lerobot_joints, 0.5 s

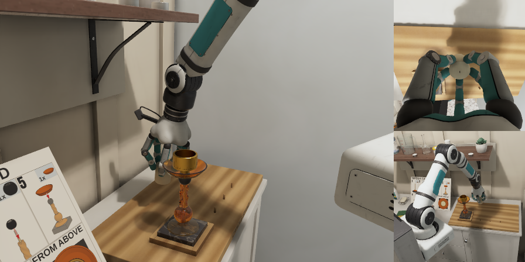R joints -13 48 95 0 23 126, 672 147 140, 25 6 -97, -37 -92 -15, 39, tips 0 -25 147, 25 -8 147, 16 23 146, -17 24 147, -26 -8 146. Torso joints 807. Camera -20 587 502, 75 -59 -30, -61 -79 4
{"j1.pos": -13.4, "j2.pos": 47.6, "j3.pos": 95.1, "j4.pos": 0.1, "j5.pos": 22.5, "j6.pos": 125.9, "grip.pos": 25, "thumb_x.pos": 0.0, "thumb_y.pos": -25.4, "thumb_z.pos": 146.5, "index_x.pos": 25.1, "index_y.pos": -7.6, "index_z.pos": 146.7, "middle_x.pos": 16.4, "middle_y.pos": 23.0, "middle_z.pos": 146.1, "ring_x.pos": -17.0, "ring_y.pos": 23.7, "ring_z.pos": 146.6, "little_x.pos": -26.1, "little_y.pos": -7.8, "little_z.pos": 146.3, "t1.pos": 807.0}

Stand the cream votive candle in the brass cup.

{"j1.pos": -12.8, "j2.pos": 28.6, "j3.pos": 111.0, "j4.pos": -0.5, "j5.pos": 24.0, "j6.pos": 126.8, "grip.pos": 16, "thumb_x.pos": 0.0, "thumb_y.pos": -14.5, "thumb_z.pos": 141.5, "index_x.pos": 9.4, "index_y.pos": -3.3, "index_z.pos": 139.3, "middle_x.pos": 8.0, "middle_y.pos": 11.5, "middle_z.pos": 139.7, "ring_x.pos": -7.9, "ring_y.pos": 10.3, "ring_z.pos": 139.7, "little_x.pos": -11.4, "little_y.pos": -3.8, "little_z.pos": 139.1, "t1.pos": 807.1}
